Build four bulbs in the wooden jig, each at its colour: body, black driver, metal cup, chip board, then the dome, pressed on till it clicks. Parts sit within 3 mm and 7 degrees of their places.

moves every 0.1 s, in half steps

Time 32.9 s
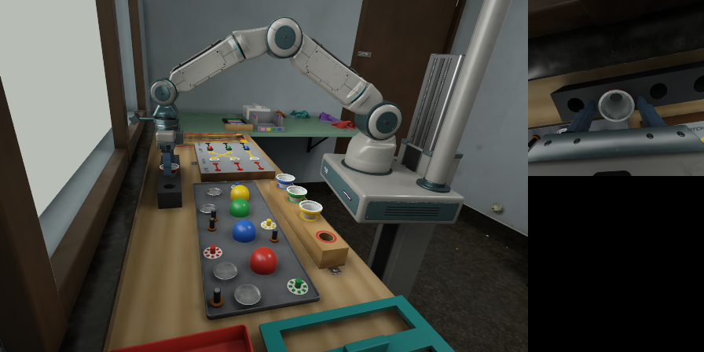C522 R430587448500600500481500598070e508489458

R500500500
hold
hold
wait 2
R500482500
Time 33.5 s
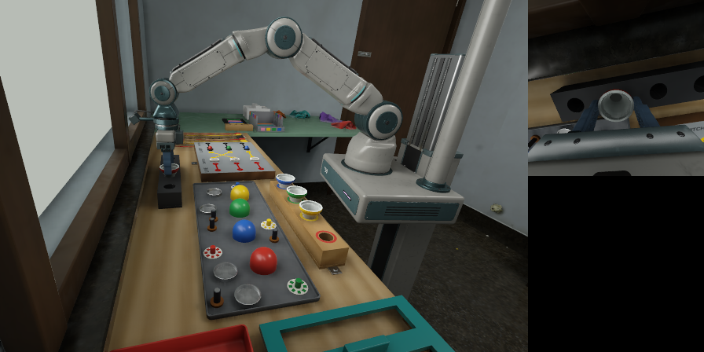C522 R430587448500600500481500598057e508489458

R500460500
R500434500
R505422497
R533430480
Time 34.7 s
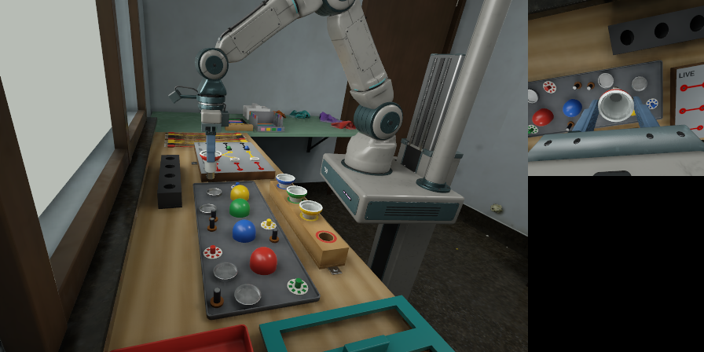C522 R468566424500600500481500598057e536461450

R594498443
R593498441
R593500441
R593502441
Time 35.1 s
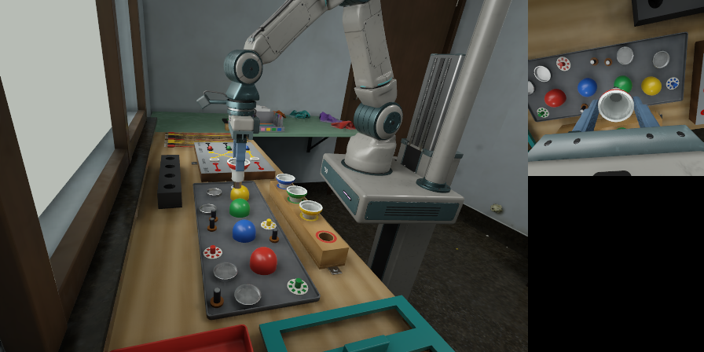C522 R488566411500600500481500598057e548455446

R593502441
R593502441
R593504441
R594506443
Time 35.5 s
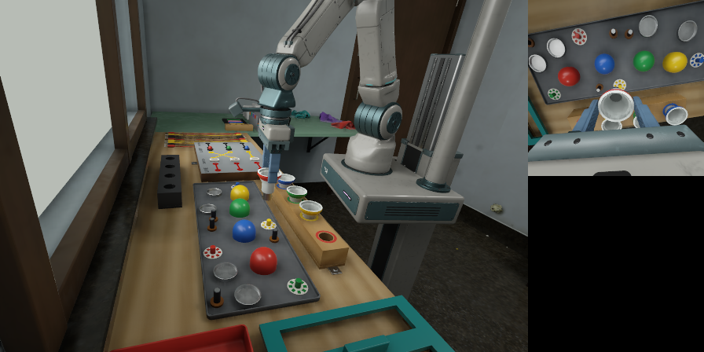C522 R508567399500600500481500598057e557451443

R593508441
R593510441
R592512443
R590514444
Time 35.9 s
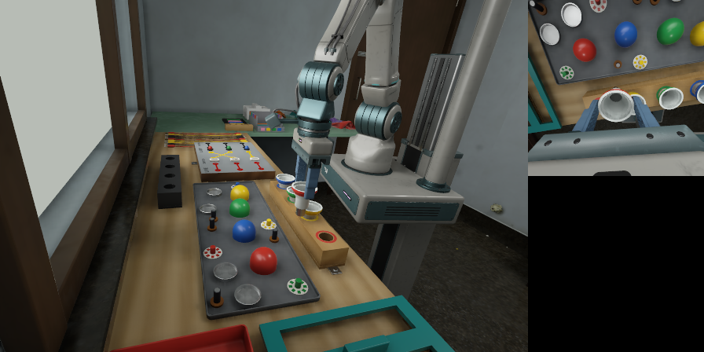C522 R527569387500600500481500598057e563450439

R583518448
R565522461
R541522475
R518512488
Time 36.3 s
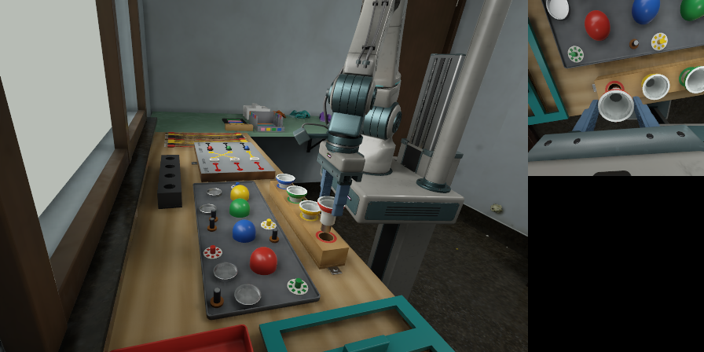C522 R539573379500600500481500598057e566451434

R505504497
hold
hold
R500520500
R501542502
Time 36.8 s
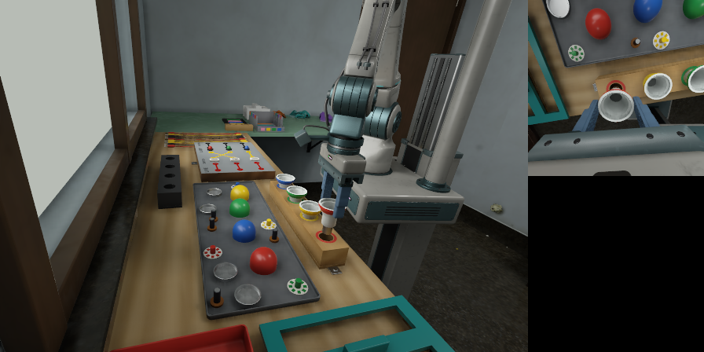C522 R539575379500600500481500598057e565452433

R500550500
R500544500
R501538502
R501534502
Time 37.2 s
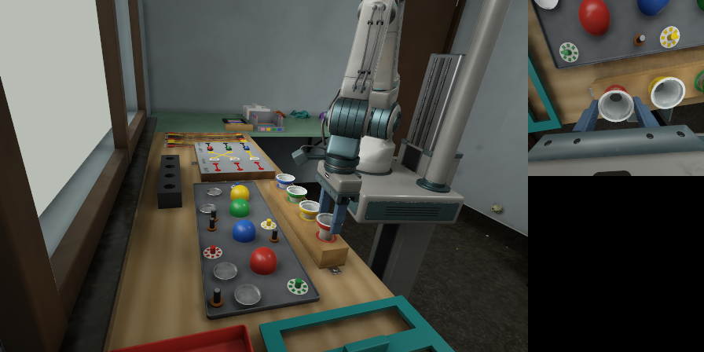C522 R540584379500600500481500598057e561456427

R500520500
hold
hold
R500500500500500500513
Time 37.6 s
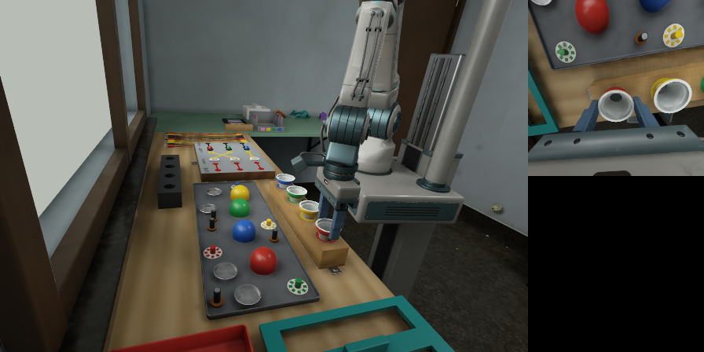C522 R540587379500600500481500598057e560457425

R500500500
hold
hold
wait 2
R500480500
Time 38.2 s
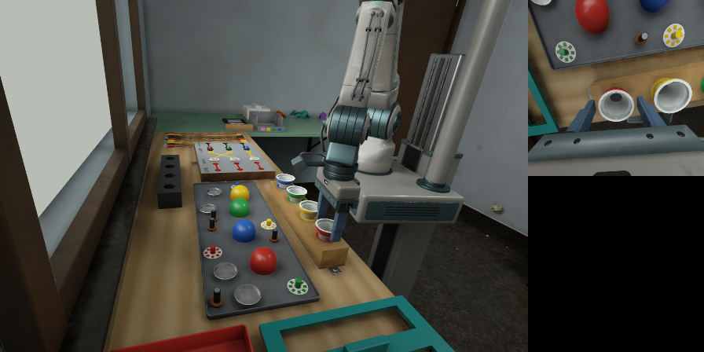C522 R540587379500600500481500598070e560457425

R496462498
R473452482
R447458461
R423474444
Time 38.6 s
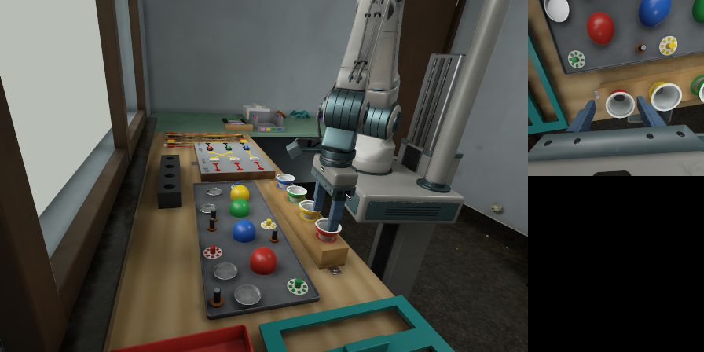C522 R534578375500600500481500598070e561455428

R414492438500500500460
R409504434500500500460
R409508434500500500460
R410512435499500503488
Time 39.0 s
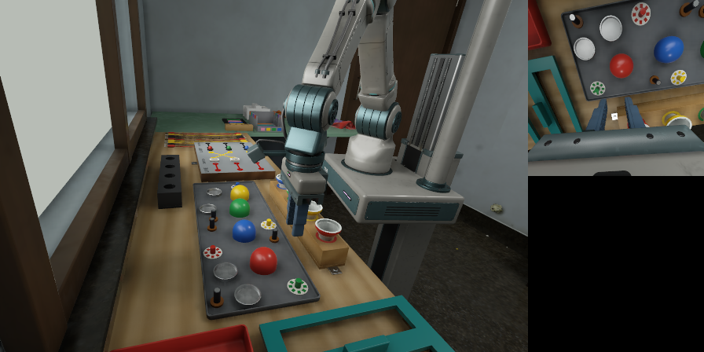C522 R516578361501600500481500598030e550464420

R410516435
R412522434
R412526434
R414530438
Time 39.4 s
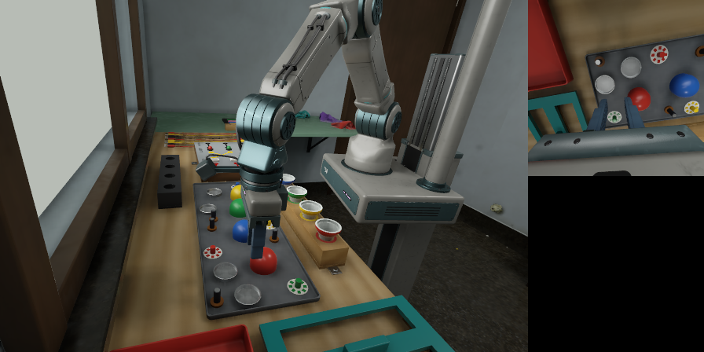C522 R497582348500600501481499598028e540479410

R422534442
R442536457
R465532473
R485518488
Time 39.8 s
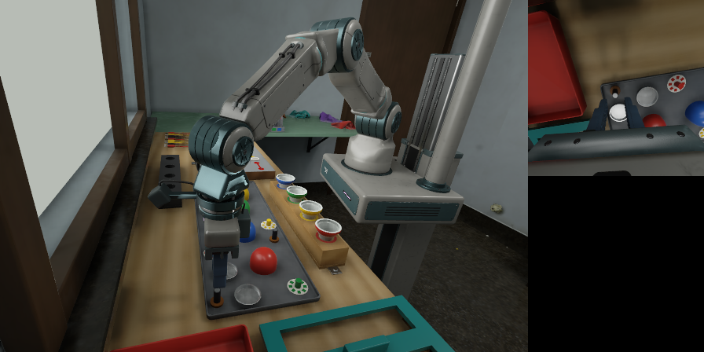C522 R484589339500600500481500598028e532495403

hold
hold
hold
R501512502
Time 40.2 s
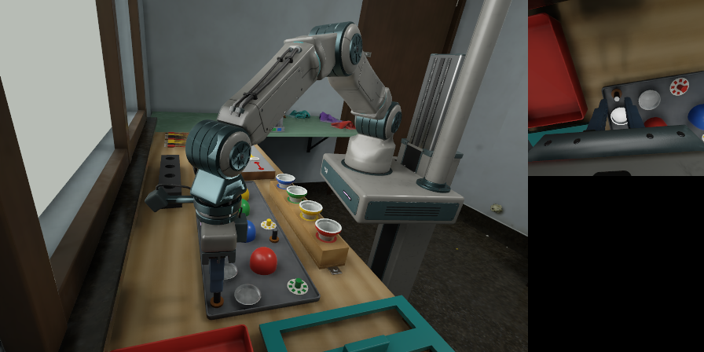C522 R484590338500600500481500598028e532496403

R503524505
R503532505
R501530502
R500520500
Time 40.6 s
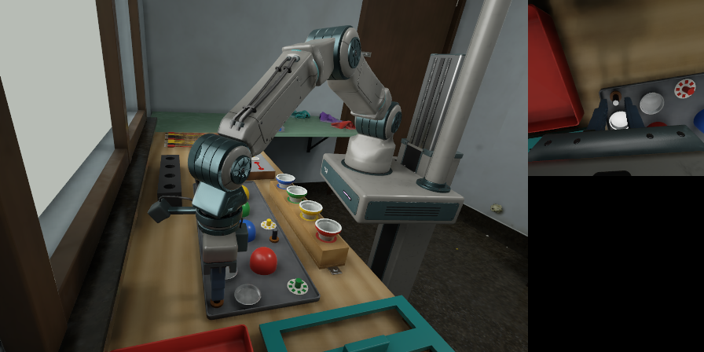C522 R484596339500600500481500598028e531498402

hold
hold
R500500500500500500480
R500500500
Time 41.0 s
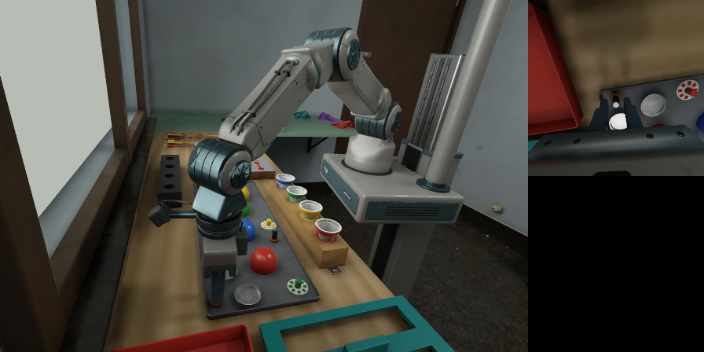C522 R484597339500600500481500598011e531498402

hold
hold
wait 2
R500482500
R504464502
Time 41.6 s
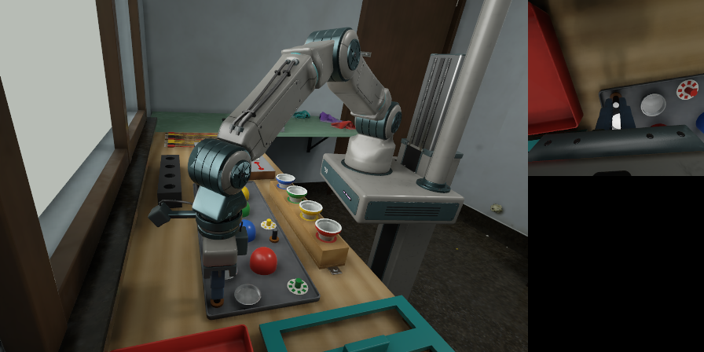C522 R484596339500600500481500598011e531498402

R523444516
R544440533
R567442549
R579450560
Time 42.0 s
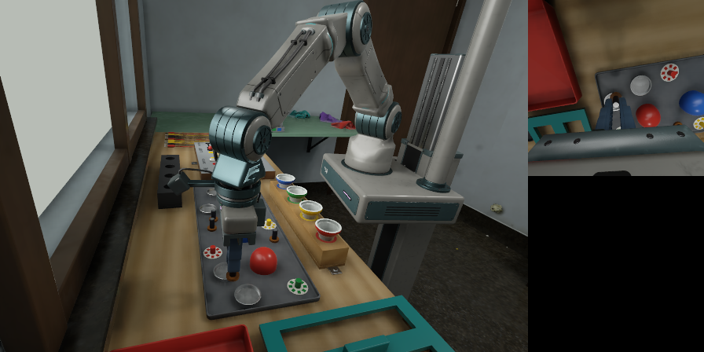C522 R492584345499600500481500598011e537483408

R587458564
R590464565
R590470565
R590474565
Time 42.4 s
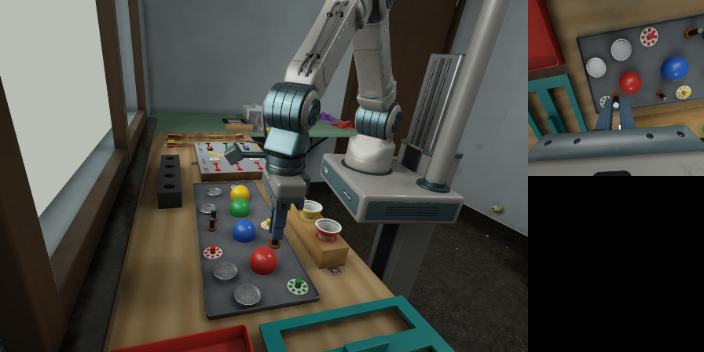C522 R511577358499600500481500598011e549466418

R591478566
R591482566
R590488565
R583496562
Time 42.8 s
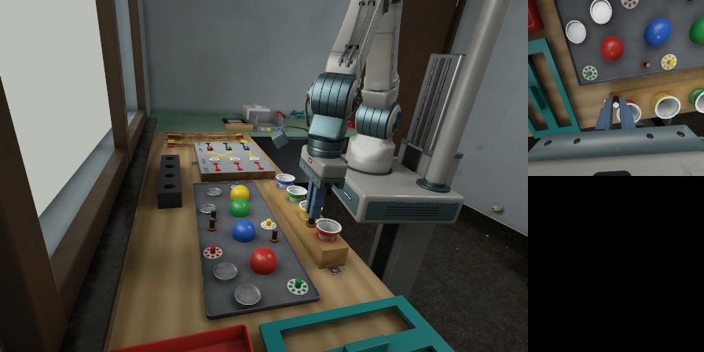C522 R530573372499600500481500598011e561455429

R564508548
R540516531
R519514514
hold
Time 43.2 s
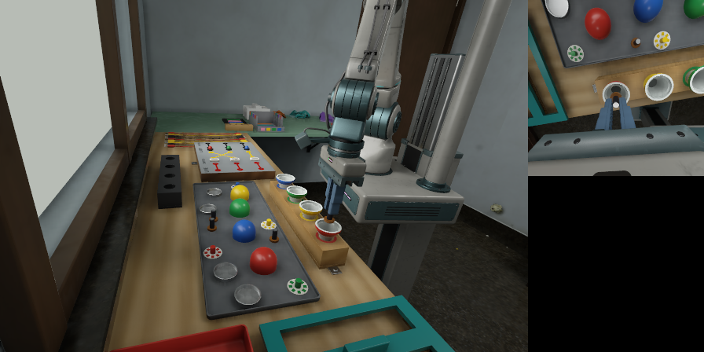C522 R540575379499600500481500598011e566452432

hold
hold
R498510501
R498522501
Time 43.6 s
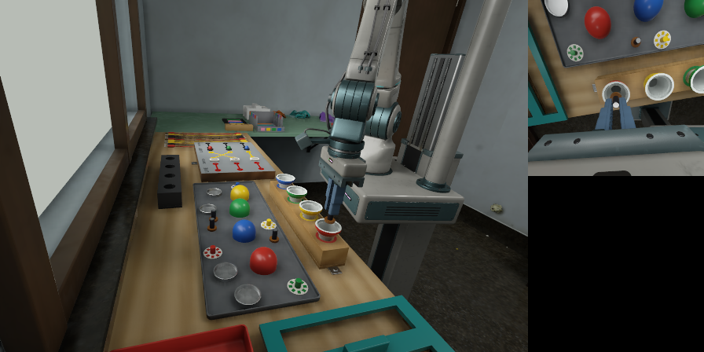C522 R540576379499600500481500598011e566452432

R500534500
R500540500
R500538500
R500532500
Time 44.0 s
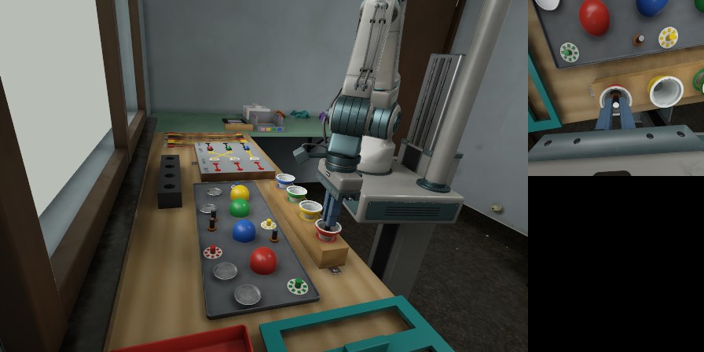C522 R540584379500600500481500598011e563455427

R500518500
hold
hold
hold
R500500500
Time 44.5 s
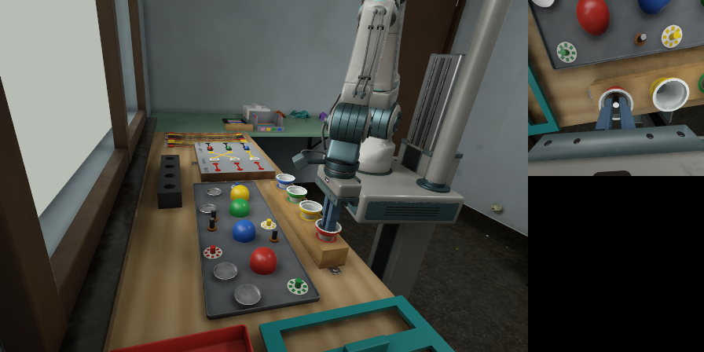C522 R540586379499600500481500598011e562456426

R500500500499500498504
hold
hold
hold
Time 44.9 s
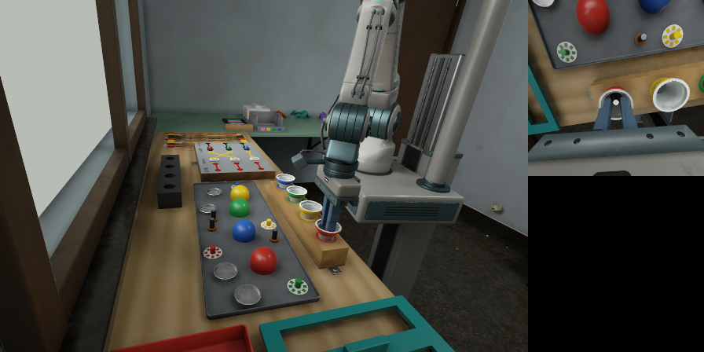C522 R540586379500600500481500598015e561456426

hold
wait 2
R500480500
R495464503
R469462511
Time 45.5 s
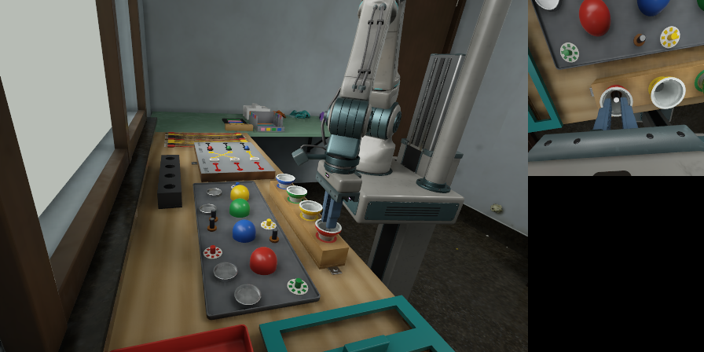C522 R539582379500600500481500598015e563454428

R437476521
R412498526
R407516530502500499513
R410532528
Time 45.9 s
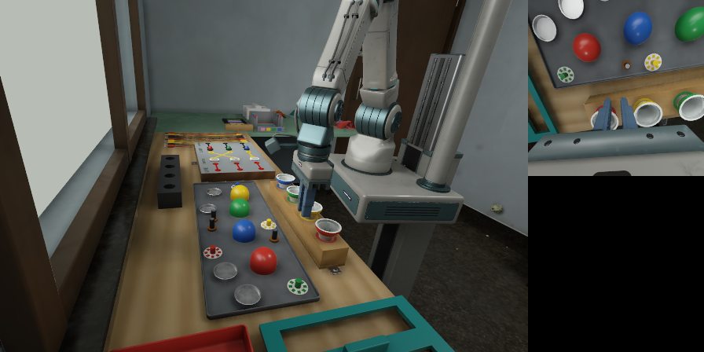C522 R523581384501600500481500598015e556456431

R420540525
R446542517
R472536509
R491522504
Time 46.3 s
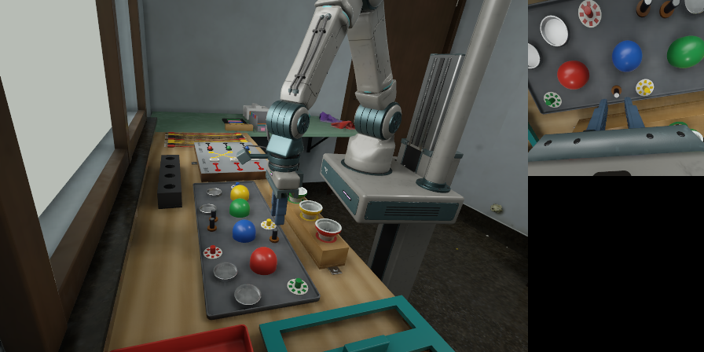C522 R511589388501600500481500598028e546461429

hold
hold
hold
hold
hold
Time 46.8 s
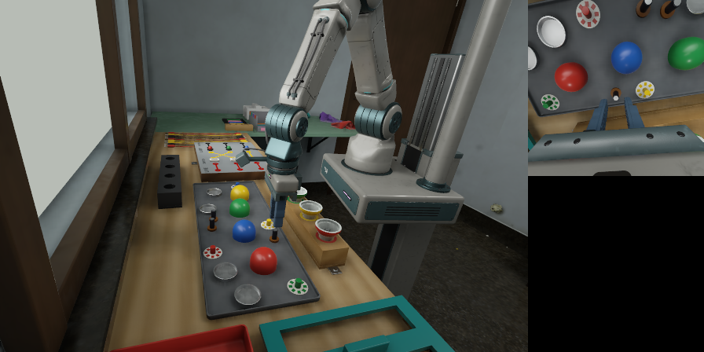C522 R511590388500600500481500598028e546462429

R500514500
R500528500
R500534500
R500530500
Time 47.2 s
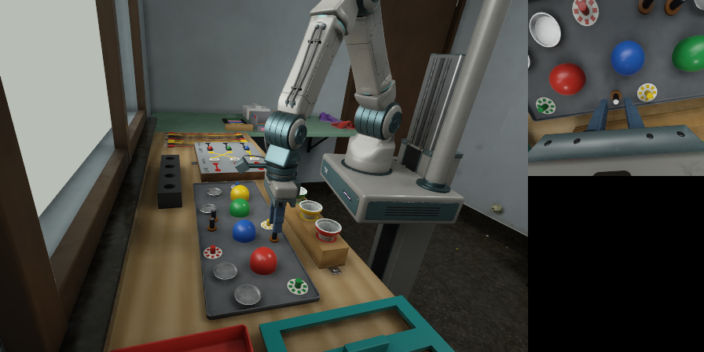C522 R511595388500600500481500598028e544464426

R500518500
R500506500
hold
R503500501500500500480
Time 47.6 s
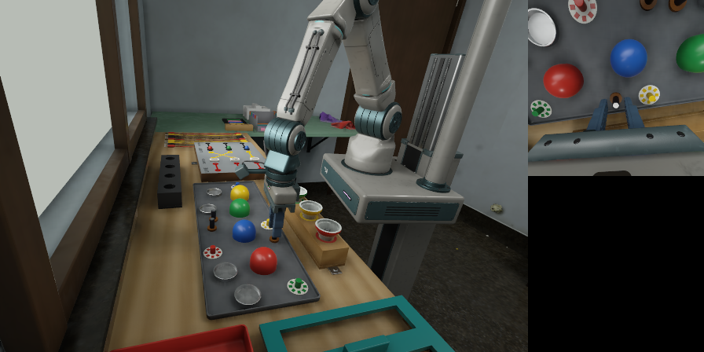C522 R511597388500600500481500598028e543465425

hold
R500500500
hold
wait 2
R500482500
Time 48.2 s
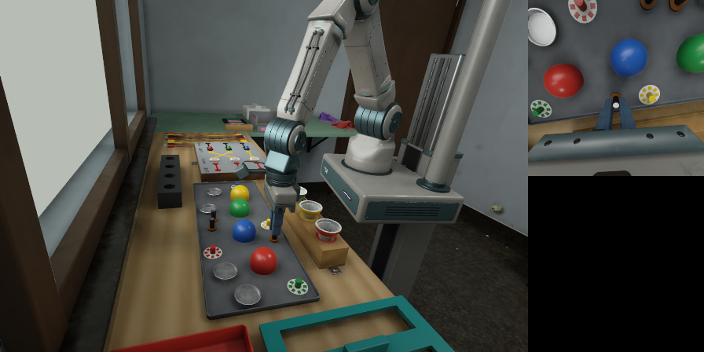C522 R511597388500600500481500598011e543465425

R501462502
R509436506
R521420513
R543414524
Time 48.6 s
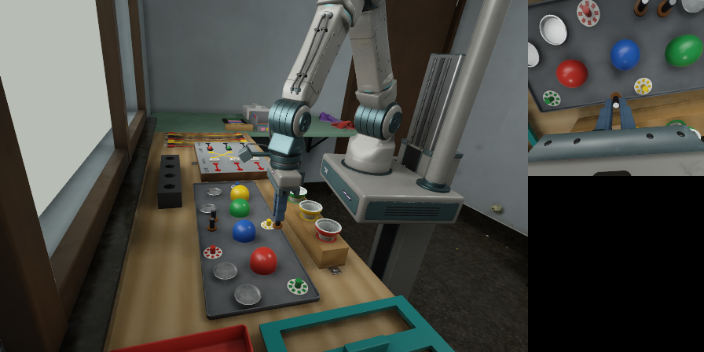C522 R513585389500600500481500598011e549459431

R562422535
R576442545
R580464547500500500500
R562496535
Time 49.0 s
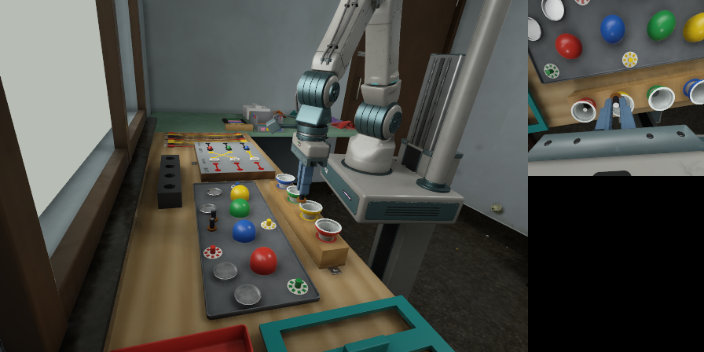C522 R528572398500600500481500598011e565449443

R538516520
R516518509
R505508504
hold
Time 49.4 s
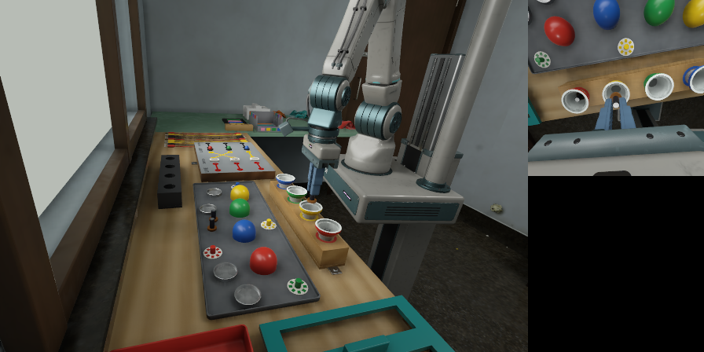C522 R533575400500600500481500598011e567448444

hold
hold
hold
R500510500
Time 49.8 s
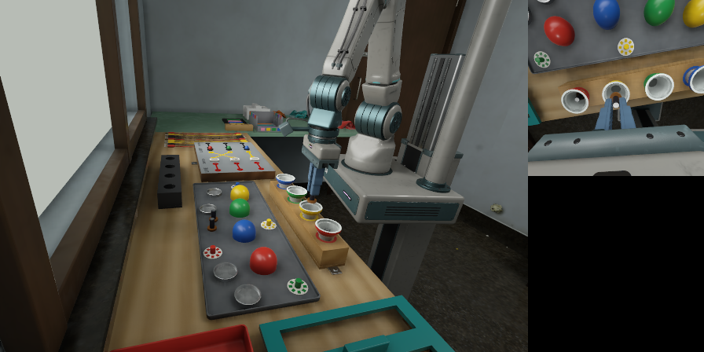C522 R533575400500600500481500598011e567448444

R500524500
R498536501
R498540501
R500538500
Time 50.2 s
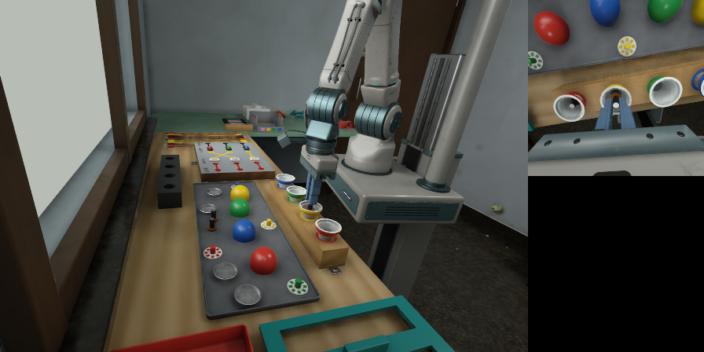C522 R533583400500600500481500598011e563450440

R501532502
R501518502
R500506500
hold
hold
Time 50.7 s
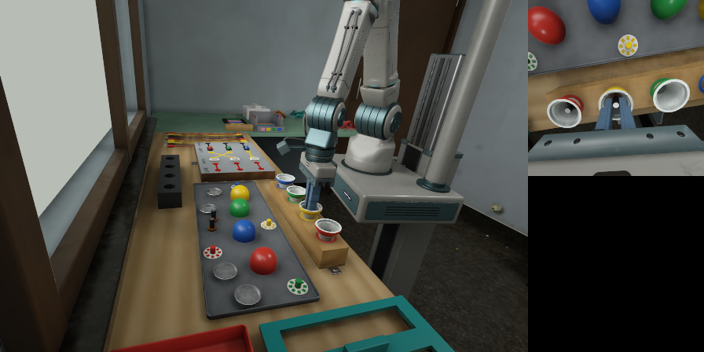C522 R533586400500600500481500598011e560452437

R500500500500500500510
R501500502500500500504
hold
R500510500
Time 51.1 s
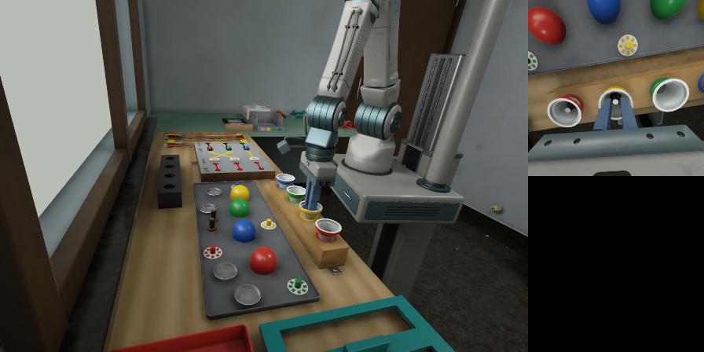C522 R533586400500600500481500598015e560452437

R499502498
hold
hold
hold
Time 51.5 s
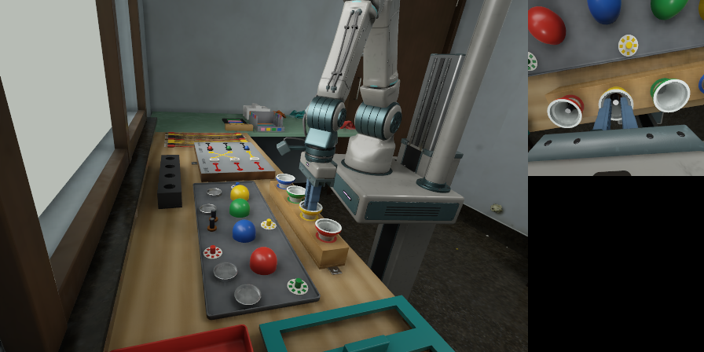C522 R533586400500600500481500598015e560452437

R500480500
R496462501
R464454498
R429460495
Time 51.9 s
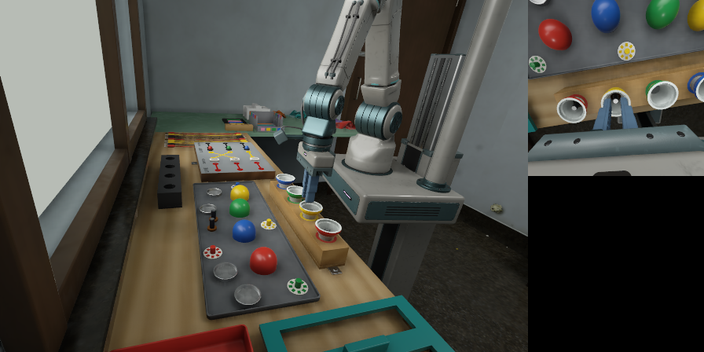C522 R528579400500600500481500598015e562450441

R400478491
R390496491500500500513
R384508489
R382516491
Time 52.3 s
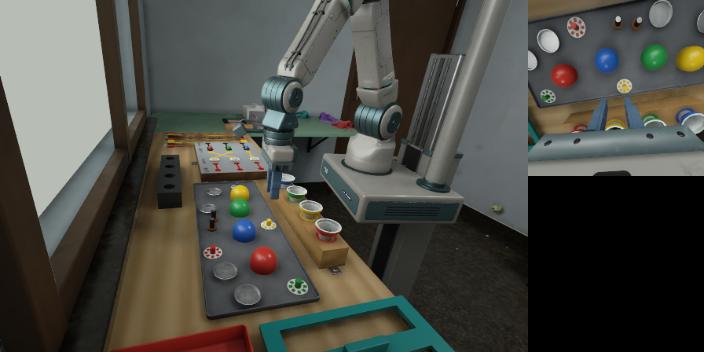C522 R505578398500600500481500598028e552455439

R382522491
R385528491
R390534491
R400538491
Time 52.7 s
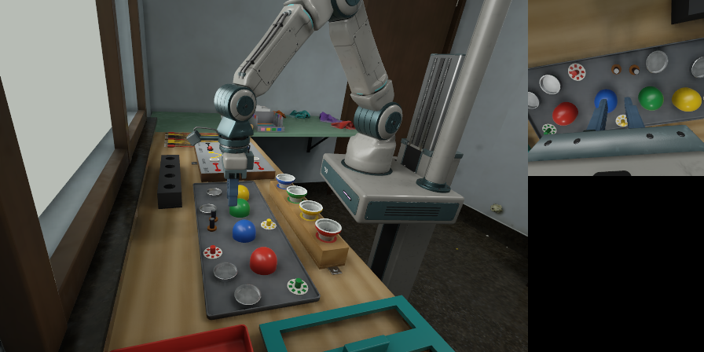C522 R481584396500600500481500598028e536465435

R425540493
R456536496
R482520498
R494506499
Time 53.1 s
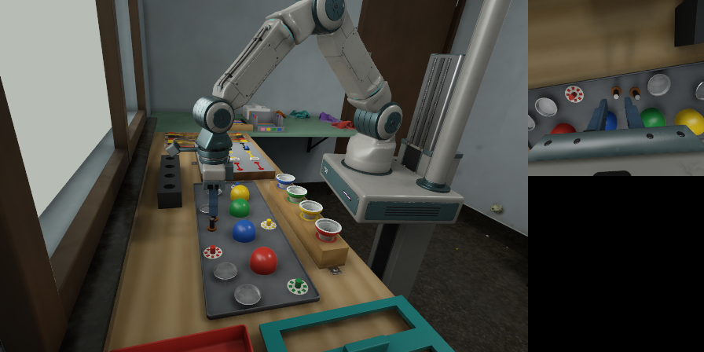C522 R473590395500600500481500598028e527474433

hold
hold
R498514501
R497526499
R497534499
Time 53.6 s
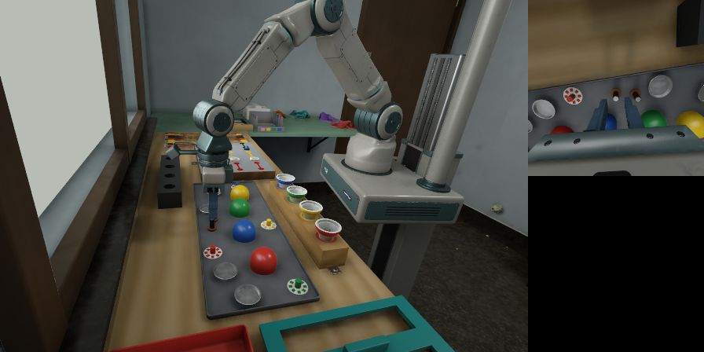C522 R472593395500600500481500598028e526475432

R500530500
R501520502
hold
hold
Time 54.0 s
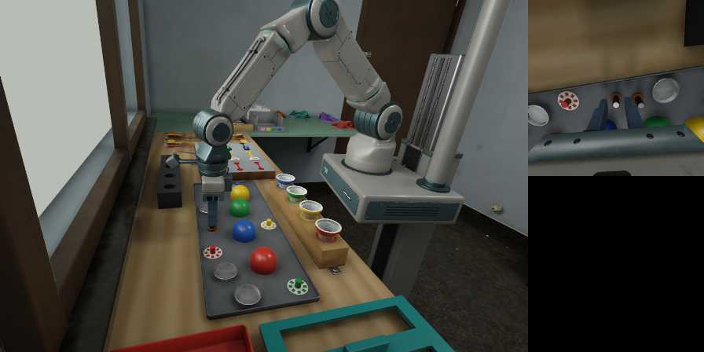C522 R472597395500600500481500598028e525477431

R500498500500500500480
hold
hold
hold
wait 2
